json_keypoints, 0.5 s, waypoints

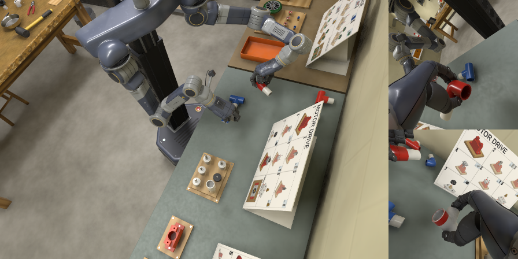R 455 11 110, 5 13 -99, 94 32 9, 43, tips 16 14 124, 23 70 125, 7 74 126, -10 43 56, -22 42 51. L 455 222 129, 7 -28 -96, 72 68 -15, 25, tips 16 -26 124, 25 -66 125, 7 -66 125, -10 -43 56, -22 -42 51. Base. Camera 886 -389 1072, -45 22 -87, 68 72 -16
{"right": {"points": [449.0, -3.7, 229.1, 425.4, 1.5, 107.4, 484.9, 21.4, 113.0], "thumb": [15.5, 14.2, 124.5], "index": [22.8, 70.4, 125.0], "middle": [7.3, 74.0, 125.5], "ring": [-9.9, 43.3, 55.6], "little": [-22.0, 41.6, 50.8]}, "left": {"points": [445.8, 256.2, 243.3, 471.0, 237.5, 125.3, 438.1, 206.7, 131.9], "thumb": [15.5, -25.8, 124.1], "index": [24.7, -66.4, 125.2], "middle": [7.0, -66.1, 125.0], "ring": [-10.0, -42.9, 55.9], "little": [-21.8, -41.6, 50.7]}, "base": [0.0, 0.0, 0.000]}

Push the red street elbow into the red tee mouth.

{"right": {"points": [464.7, -73.9, 252.8, 441.3, 7.7, 164.5, 488.7, 15.5, 172.6], "thumb": [17.5, 48.4, 115.4], "index": [21.8, 57.2, 121.6], "middle": [5.7, 55.0, 119.1], "ring": [-10.1, 42.8, 55.8], "little": [-21.3, 41.6, 51.5]}, "left": {"points": [456.8, 171.2, 336.5, 457.9, 133.8, 221.5, 453.3, 106.5, 234.3], "thumb": [18.3, -56.3, 112.4], "index": [21.7, -49.0, 119.4], "middle": [5.6, -50.8, 118.3], "ring": [-10.3, -42.3, 56.2], "little": [-21.4, -41.6, 50.7]}, "base": [0.3, 0.2, 0.000]}
